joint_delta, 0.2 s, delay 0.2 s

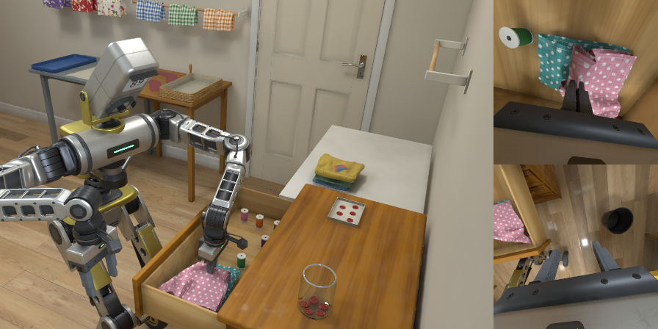R joints 115 64 -105 104 -80 89 24, 441 -310 941, 10 2 -100, 26 -97 0, 62. L joints 87 14 -106 79 -84 78 -101, 454 45 754, -12 3 -99, 26 -96 -6, 4. Torso joints 311. Base. Camera 1135 -681 1644, -55 70 -46, 77 64 5

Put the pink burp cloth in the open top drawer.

L504429468424508587504498 B500500500
